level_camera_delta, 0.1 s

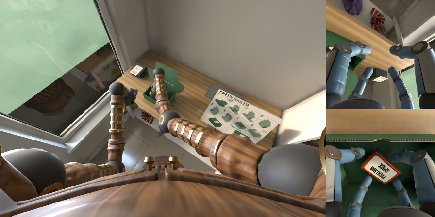R -30 946 628, 0 100 1, -21 -1 98, 105, tips 0 -62 179, 45 0 179, 0 62 179, -45 0 179. L -245 808 501, -1 93 36, -68 25 -69, 66, tips 0 42 178, 43 0 179, 0 -43 179, -42 0 178. Base. Head -1 62. Camera 1836, 0 88 47, 100 0 0

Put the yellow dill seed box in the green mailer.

R501458499500500500499t500500500i500500499m500500500r500500499 L500500500500500500501t500499500i500500500m500500500r500500500 B500500500 E501500
